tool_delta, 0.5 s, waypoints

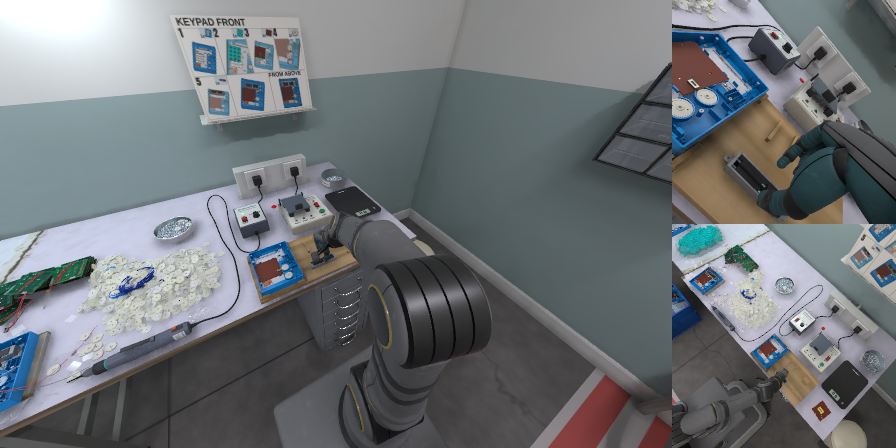R -42 528 467, -1 100 1, -48 -1 87, 18, tips 13 18 105, 13 60 105, 5 37 62. Base. Head -29 41. Camera 580, 0 65 76, 100 0 0

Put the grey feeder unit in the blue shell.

R497500525501500500499t500500500i500500500m500499500 B500500500
